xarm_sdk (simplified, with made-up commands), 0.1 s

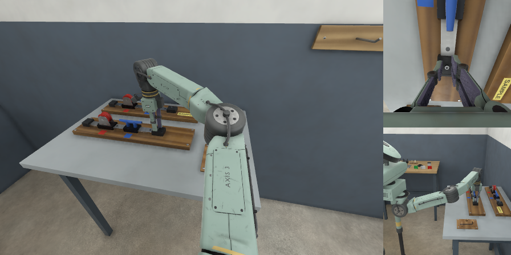R 715 400 63, 0 -1 -100, 97 24 0, 19. Base. Camera 237 33 467, 75 31 -58, 38 -93 0
arm.set_servo_cartesian([714.7, 400.3, 63.4, 179.9, 0.3, 103.7])
arm.set_gripper_position(133)
base.move(0.0, 0.0, 0.0)

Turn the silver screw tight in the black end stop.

arm.set_servo_cartesian([711.9, 399.2, 63.4, 179.9, 0.3, 133.7])
base.move(0.0, 0.1, 0.0)
